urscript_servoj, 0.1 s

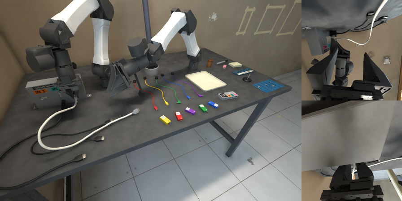R joints -48 -16 131 57 81 -46, 192 -452 62, 22 -1 -98, 1 100 0, 14. L joints 68 41 82 -13 75 -25, 277 -311 102, 9 -94 -32, 95 -2 32, 75. Camera 772 -369 437, -70 34 -62, 42 91 3
servoj([-0.8310, -0.2828, 2.2837, 0.9892, 1.4146, -0.8058]) # right
rq_move(207) # right
servoj([1.1875, 0.7186, 1.4265, -0.2323, 1.3019, -0.4402]) # left
rq_move(0) # left

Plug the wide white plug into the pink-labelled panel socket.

servoj([-0.8627, -0.2917, 2.2961, 0.9913, 1.4095, -0.8458]) # right
rq_move(242) # right
